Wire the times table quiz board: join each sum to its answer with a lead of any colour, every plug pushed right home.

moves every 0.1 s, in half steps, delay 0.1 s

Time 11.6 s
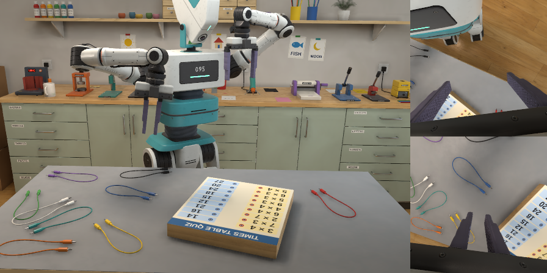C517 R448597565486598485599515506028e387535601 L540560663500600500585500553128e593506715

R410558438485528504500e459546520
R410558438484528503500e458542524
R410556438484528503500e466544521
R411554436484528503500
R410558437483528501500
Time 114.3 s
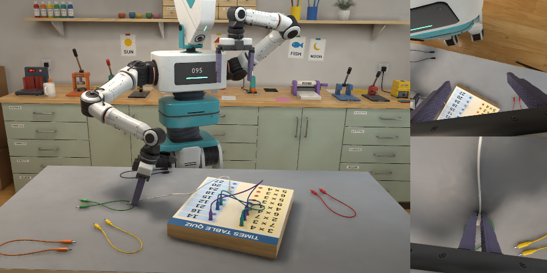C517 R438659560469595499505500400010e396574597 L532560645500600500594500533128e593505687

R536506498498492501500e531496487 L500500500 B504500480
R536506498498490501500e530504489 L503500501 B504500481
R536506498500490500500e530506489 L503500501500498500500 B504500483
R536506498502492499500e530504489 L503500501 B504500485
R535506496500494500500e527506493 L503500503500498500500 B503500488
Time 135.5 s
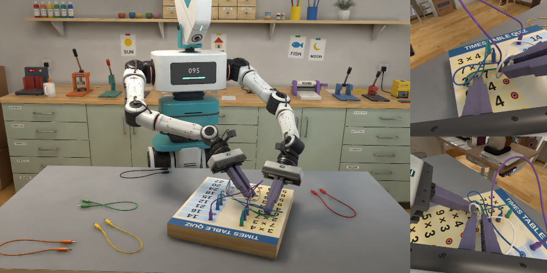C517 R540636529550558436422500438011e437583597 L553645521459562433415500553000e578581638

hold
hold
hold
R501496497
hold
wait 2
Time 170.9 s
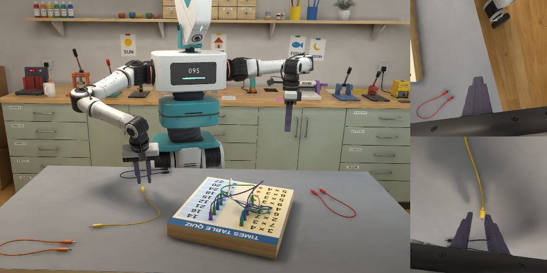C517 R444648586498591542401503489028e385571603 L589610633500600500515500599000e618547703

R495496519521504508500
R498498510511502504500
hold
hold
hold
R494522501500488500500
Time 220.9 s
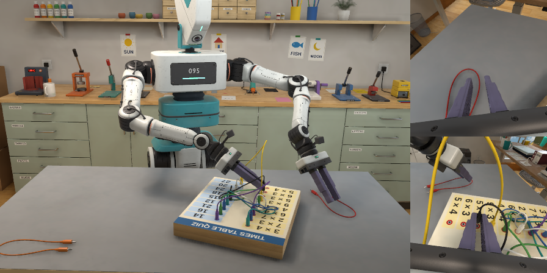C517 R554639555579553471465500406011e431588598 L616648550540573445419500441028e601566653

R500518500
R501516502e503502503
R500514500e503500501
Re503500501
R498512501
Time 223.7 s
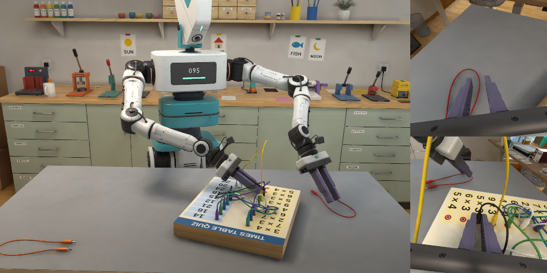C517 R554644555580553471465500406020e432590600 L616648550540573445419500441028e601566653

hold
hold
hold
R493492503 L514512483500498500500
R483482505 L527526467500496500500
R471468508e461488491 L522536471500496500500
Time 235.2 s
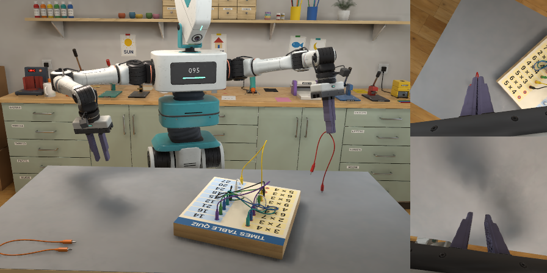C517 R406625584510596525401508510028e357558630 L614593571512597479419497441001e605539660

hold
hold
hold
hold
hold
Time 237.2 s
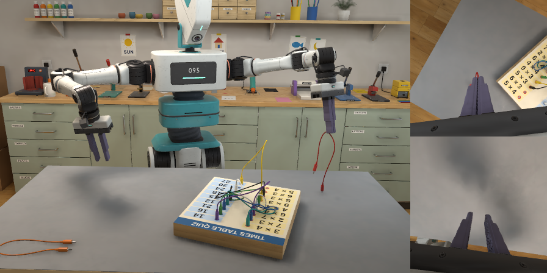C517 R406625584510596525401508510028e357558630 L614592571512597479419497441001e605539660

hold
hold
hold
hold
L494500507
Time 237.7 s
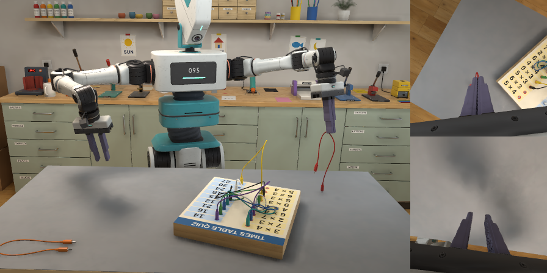C517 R406625584510596525401508510028e357558630 L614592571512597479419497441001e605539660

L487498514503498501500
L478496525503498503500e506490515
L471498534506498504500
L463496546507496506500
L454496555509496507500
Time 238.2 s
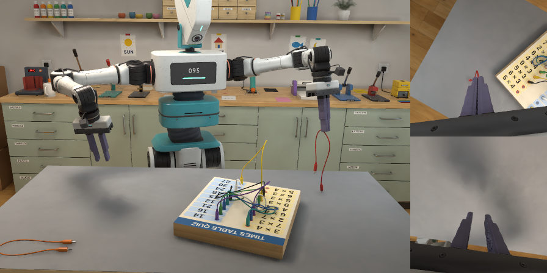C517 R406625584510596525401508510028e357558630 L610592576511598481420497440001e607537663

L442496562510494509500
L429494568510494509500
L417494570512492508500
L409496572512492508500
L402496570509492507500e503486516
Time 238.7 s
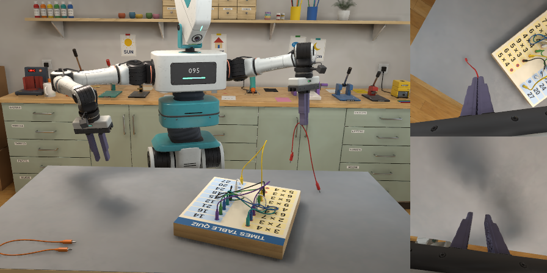C517 R406625584510596525401508510028e357558630 L592591594505599490424498435001e610537671

L398496566509492507500e498484505
L393498559509490505500
L389500552507490506500
L384500545504490505500
L382498540502490504500
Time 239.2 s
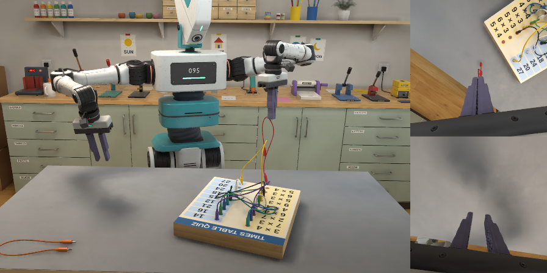C517 R406625583510596525401508510028e357558629 L561590613501600498430499428001e608533669

L381498536502490504500
L379500532502490504500e455464445
L379500528500490504500
L378500524498488505500
L378500515497488508500
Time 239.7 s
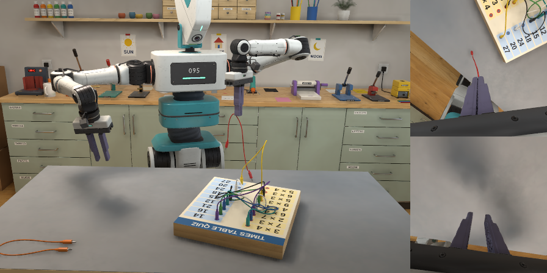C517 R406625583510596525401508510028e357558629 L532590621500600497437498422001e598525658

L379500506497490508500
L380500495495490509500
L383504487491488510500
L391512475490490511500
L400520465490492511500e424492465
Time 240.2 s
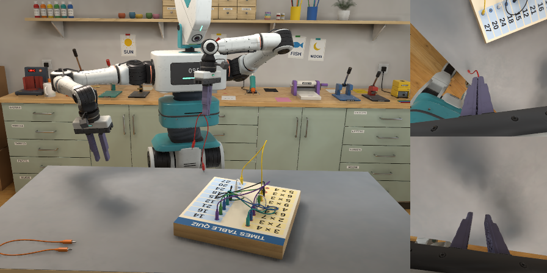C517 R406625583510596525401508510028e357558629 L499591623495600493446491416001e576518642

L410530452488492512500
L420540441486492513500
L432550433488492512500
L441558428488494512500
L449570422485496511500
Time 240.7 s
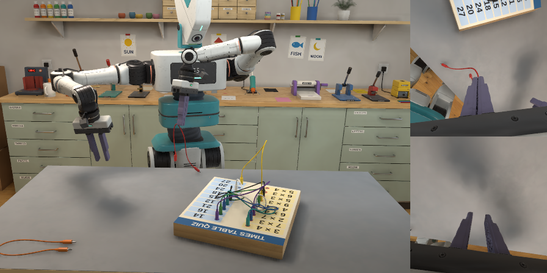C517 R406625584510596525401508510028e357558629 L476600610487597482455478414001e558520633

L459580420485496511500
L465588419485496511500
L468592420485494511500
L471596423487496510500
L473596427487496510500
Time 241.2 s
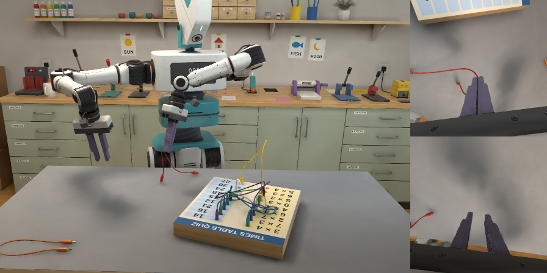C517 R406625583510596525401508510028e357558630 L464622590480593470461464415001e547534626

L478592433486496508500e470580487
L479586441488498507500e485600491
L482578449490498507500e496610500
L490568456490496507500e493600505
L492556466491498504500e493580509
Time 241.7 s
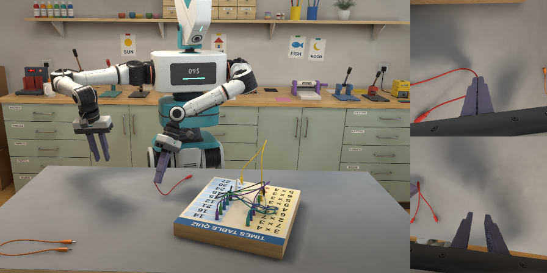C517 R406625583510596525401508510028e357558630 L457646573474588461467454418001e541559623

L495548474493500503500e491568510
L496534480e496546511
L499522487496498502500e497530508
L499512494e498520505
hold
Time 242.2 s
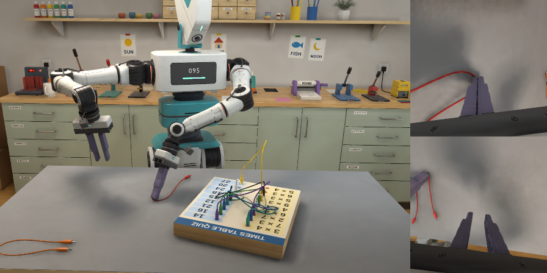C517 R406625583510596525401508510028e357558630 L455657567472585456470449420001e539575625

hold
hold
hold
hold
hold
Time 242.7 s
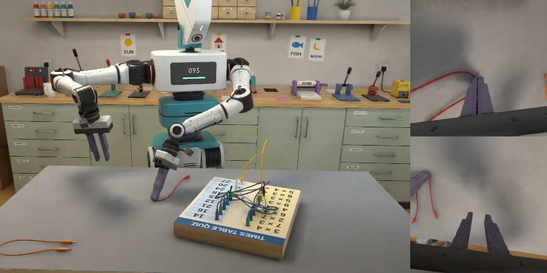C517 R406625584510596525401508510028e357558630 L455658567472585456470448420001e539576626

L500502500500500500527
hold
hold
hold
L504512509
hold
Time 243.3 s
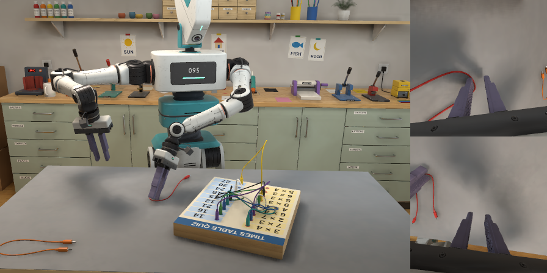C517 R405625583510596525401508510028e357558629 L455656565471584454470447421026e539575626

L505514511506500498500
hold
hold
L506504515
L509492520
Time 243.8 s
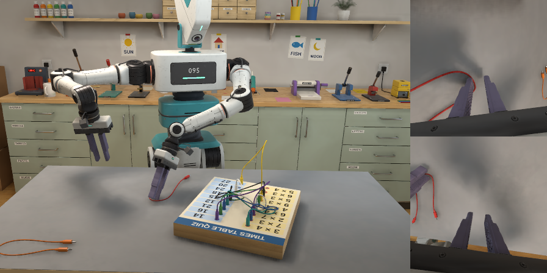C517 R406625584510596525401508510028e357558630 L455656565471584454470447421026e539575626

L514470527504500498500
L520448531503502497500
L537440545506506493500
R504500498500498500493 L555438557509510490500e559442496
R518498497497494499500 L565438566508512488500e566438502
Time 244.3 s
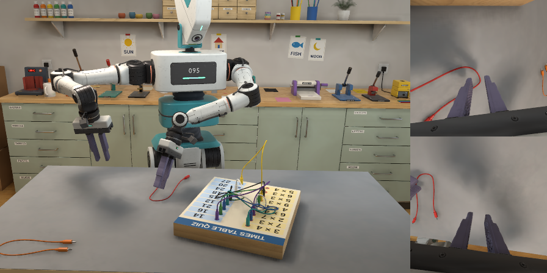C517 R406625584510596525401508510028e357558630 L460647574473586458467450420028e548568624

R539496490496488495500 L572438571509514485500e567438508
R569494483492476491500 L577442573511514484500e569442514
R596492476486468488500 L580446570512514486500e573446523
R610490472484462489500e544504444 L587452567510514487500e572448530
R616490472484460489500 L593458565510514487500
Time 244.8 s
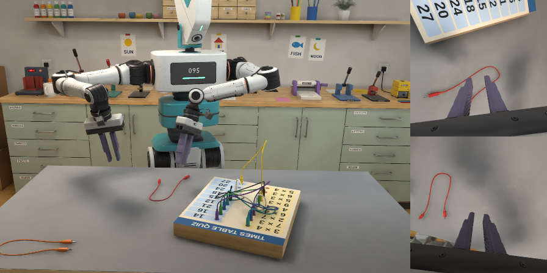C517 R420624580512597520401514492021e362560622 L481630593479592467452461422028e567552627

R618490471482460488500 L597462563512514488500
R618492471482460488500 L600466561512512488500
R619494473482458488500 L600466561510512489500
R619496477481458491500 L600466560510514489500e576472570
R621502483479458492500 L602470550511514491500e573478578
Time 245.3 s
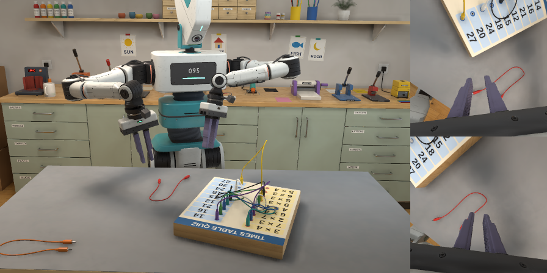C517 R453621572516598510414519452021e379562605 L507620610486596477439473426028e589543641

R620506485479458492500 L608476539511512491500e569488584
R619510488480456493500 L613482521509510492500
R620510490480456493500 L616488507509510492500
R620510490478458494500 L621492498509510492500
R614512488479462496500 L621492494508510492500
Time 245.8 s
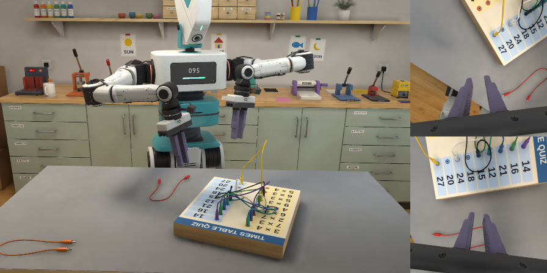C517 R486623568520598499443511418021e403564594 L537613618491599487429485431028e608541664

R605518485484470498500 L615494490508510494500
R591524483488480498500 L608496484508510494500e517504545
R574528479495490498500 L602500478506508493500
R560530478 L596500474504506494500
R543524484 L592502471504506494500
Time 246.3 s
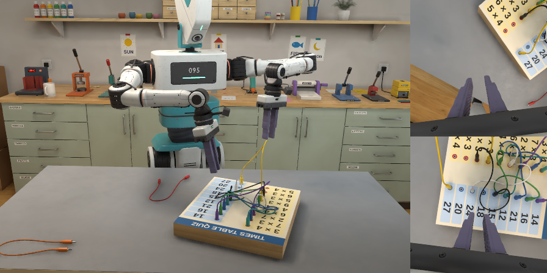C517 R513628563523597492466500406021e427565591 L569612614495600494422493437028e615544679

R526516489 L590502470505506496500
R510508493 L584502473505506496500
L579500475504506494500
L559500481502504495500
L538500486501502497500
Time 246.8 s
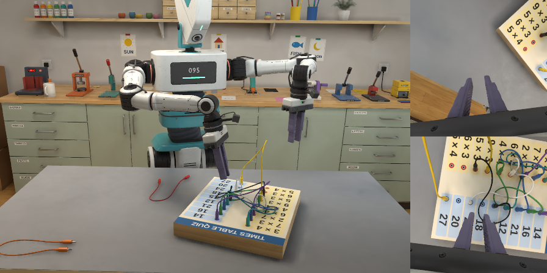C517 R520632561523597492465500406021e434567592 L593612606499600499419499442028e615545679

L518500492
L506500498
hold
hold
R507524497
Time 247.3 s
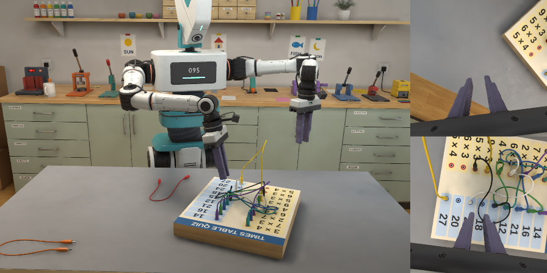C517 R520632561523597492465500406021e434567592 L598612604500600500418500442028e614546678

R513546494
R513556494
R511552495
R507542497
R504528498
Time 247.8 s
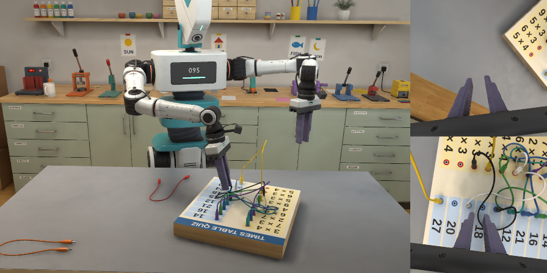C517 R523644559523597492465501406021e439573594 L598612604500600500418500442028e614545678

R500516500
hold
hold
R500502500500500500480
hold
hold
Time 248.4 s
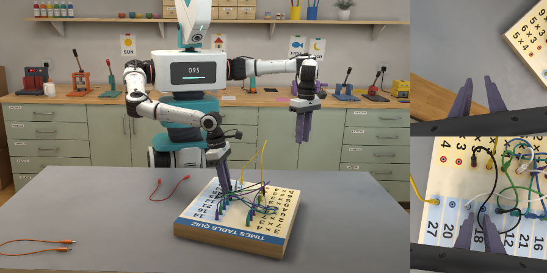C517 R523647559523597492465500406021e439574594 L598612604500600500418500442028e614545678

hold
hold
hold
R500492500
R501480502
R501460502
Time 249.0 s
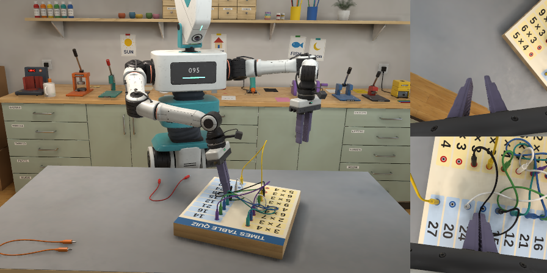C517 R523646559523597492465500406003e439574594 L598613604500600500418500442028e614546678

R499446503
R501438506
R504440514
R508454525
R512470534
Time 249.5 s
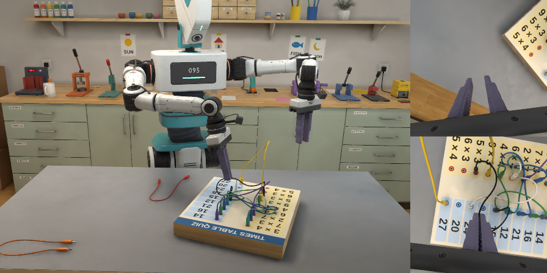C517 R524632561523597491465500406003e437567593 L598612604500600500418500442028e614546678

R515488539
R513508540
R510530533
R508542523
R505546511
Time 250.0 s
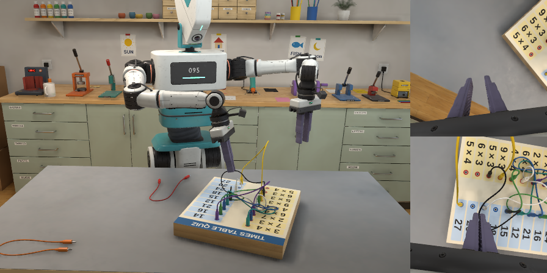C517 R527631571523597492465500406003e438567593 L598612604500600500418500442028e614545678

R500548504
R499544498
R498538494
R498528494
R498518496
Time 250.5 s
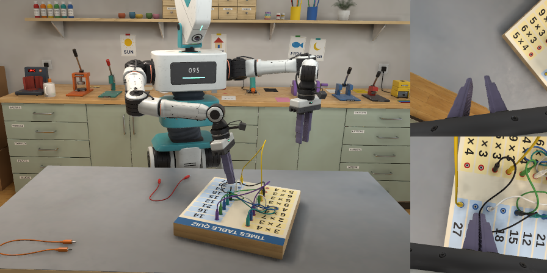C517 R527643572523597492465500406003e439573594 L598612604500600500418500442028e614545678

R499508498
hold
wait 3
R500500500500500500518
hold
hold
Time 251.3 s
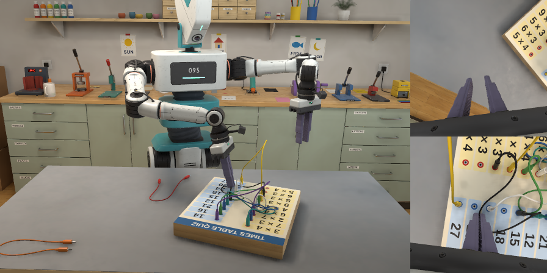C517 R527646571523597492465500406003e439574594 L598612604500600500418500442028e614546678

hold
hold
hold
R498488501
R494474502
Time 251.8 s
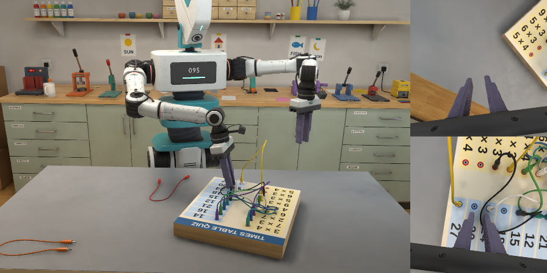C517 R527645571523597492465500406021e438574594 L598613604500600500418500442028e614546678

R489454505
R486440508502502499507
R481428512506512499500
R478424520513522499500
R476430525521534498500
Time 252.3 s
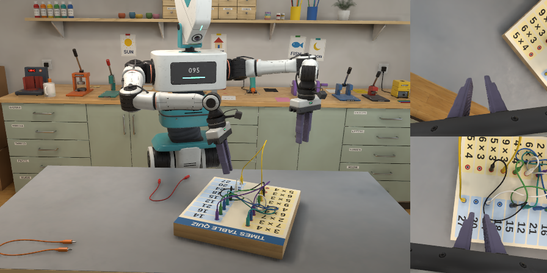C517 R523630574523597493459503409021e434568592 L598612604500600500418500442028e614546678

R473444529529546496500
R469470535532552497500
R465494541532554499500
R460516548533554501500
R456532549535554505500
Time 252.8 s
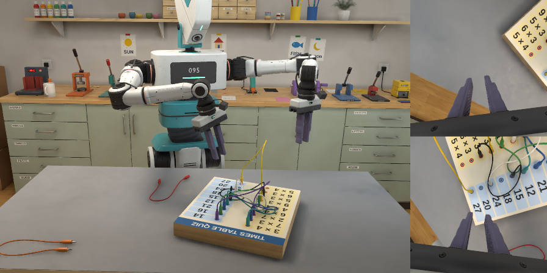C517 R515621583526596508424526440028e425566591 L598613604500600500418500442028e614546678

R455538552535554507500
R455538552535554507500
R455538552534552509500e449528513
R455538552535552511500e450522515 Le497494499
R455538552536552513500
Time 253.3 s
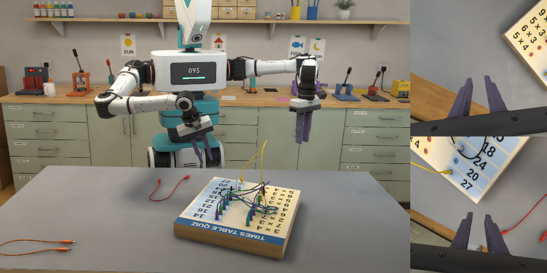C517 R502631598529592525405531496028e411575594 L598613604500600500418500442028e614546678

R454536550535550515500
R455538552536548517500
R454538555534546518500
R454538555529540518500
R455538552523530514500
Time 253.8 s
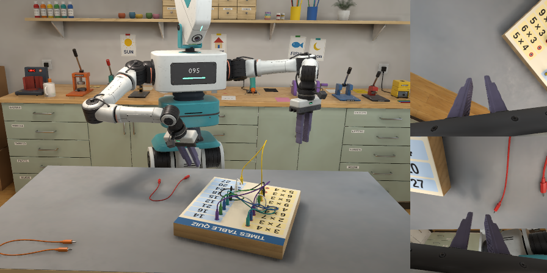C517 R490641613531586540412510547028e397581601 L598613604500600500418500442028e614545678

R465530539515518509500
R476518525506508504500
R488510512503502501500
hold
R500500500
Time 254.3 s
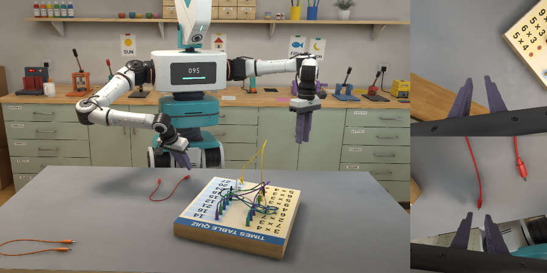C517 R483647621532584545418500558028e388584606 L598612604500600500418500442028e614545678

hold
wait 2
R501522497500498500500
R500542496500496500500
R501546497
R501540497
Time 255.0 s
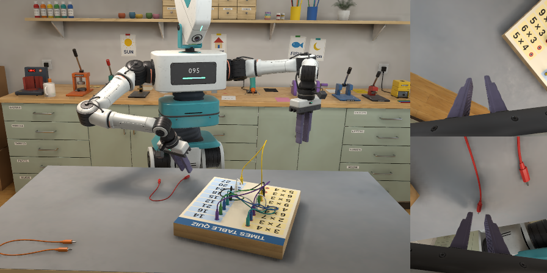C517 R483652620531584545417500556028e389586606 L598612604500600500418500442028e614545678

R499530498
R500520500
R500510500
hold
R500504500498500501472
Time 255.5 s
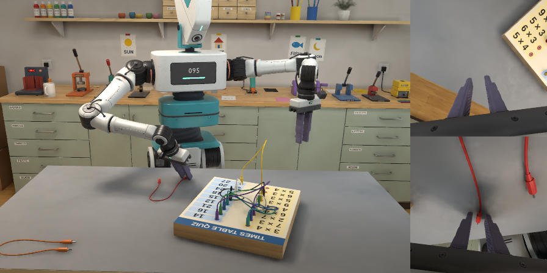C517 R483658620531584545417500556028e390589607 L598612604500600500418500442028e614545678

hold
R500504500500500500500
hold
hold
hold
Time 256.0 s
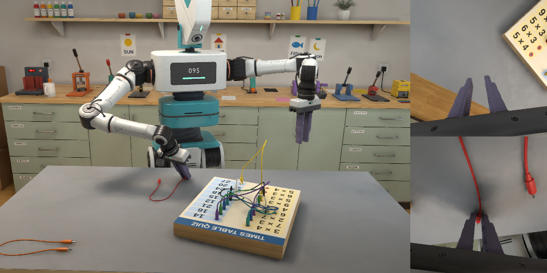C517 R483658620531584545417500556011e390589607 L598612604500600500418500442028e614545678

hold
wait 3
R501490493497498497500
R501472482492494492500
R501452462485486485500
R500442445475478478500
